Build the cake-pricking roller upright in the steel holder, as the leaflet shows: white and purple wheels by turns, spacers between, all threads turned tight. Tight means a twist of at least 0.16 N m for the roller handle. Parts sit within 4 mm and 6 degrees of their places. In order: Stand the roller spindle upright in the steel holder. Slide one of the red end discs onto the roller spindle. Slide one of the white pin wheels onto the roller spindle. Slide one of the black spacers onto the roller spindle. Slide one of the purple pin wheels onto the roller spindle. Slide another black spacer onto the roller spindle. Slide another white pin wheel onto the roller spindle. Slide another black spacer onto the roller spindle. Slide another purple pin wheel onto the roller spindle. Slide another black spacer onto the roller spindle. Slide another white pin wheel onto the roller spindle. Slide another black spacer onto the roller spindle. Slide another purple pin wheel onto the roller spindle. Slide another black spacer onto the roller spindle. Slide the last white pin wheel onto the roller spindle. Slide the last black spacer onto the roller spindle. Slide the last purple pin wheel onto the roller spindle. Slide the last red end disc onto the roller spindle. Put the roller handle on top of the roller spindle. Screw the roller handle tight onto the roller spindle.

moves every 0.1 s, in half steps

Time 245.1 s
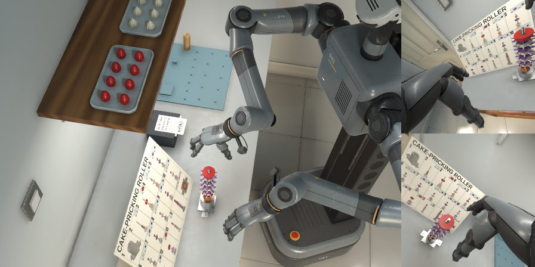C557 R514842454500600498402501518096t516488622i529605624m506605625r487540567e538780542 L540849397500600500596500527096t517513622i529394623m506393625r482393621e649788374

R499500512500502500500t500505502i499494501m500492500
R494504531t500510502i499489501m500488500
R488508556500504500500t500512501i499490500m500488500
R485510581500508500500t500511500i499493498m500488500
R483514597500508500500i499493499m500488500e503492582
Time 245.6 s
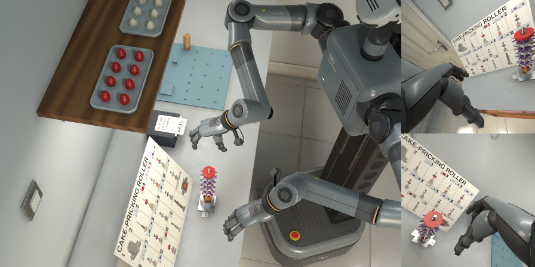C557 R512843465500600497402501521076t517500625i528592625m506592625r487540567e538781552 L540849397500600500596500527096t517513622i529394623m506393625r482393621e650788374

R482516604501508498500i499489500m500488500
R481514606501510498500t500504498i499487500m500489500
R481514606502510501500t500509500i499494500m500495500
R480516607502510501500t500512500i500495500m500496500e527496588
R480516607501510498500t500504501e534490585
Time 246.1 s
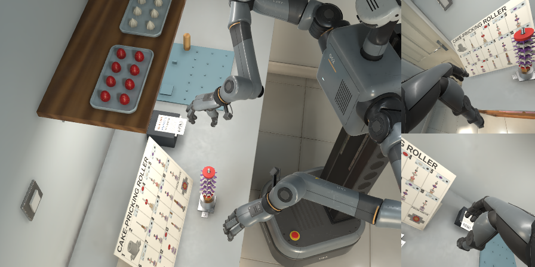C557 R507848494500600498404501529050t517511624i526578625m506578625r487540567e542780577 L540849397500600500596500527096t517513622i529394623m506393625r482393621e649788374

R481514606501510498500t501513499i499491499m500491498r500500498e539490581
R483516607502508501500t500503500i500499500m500499500r500501500e544496575
R480514607502508501500i500501500m500501500e549492574
R481516606501510498500t500499500m500504501r500500501e551490568
R484516605501510498500e553490559
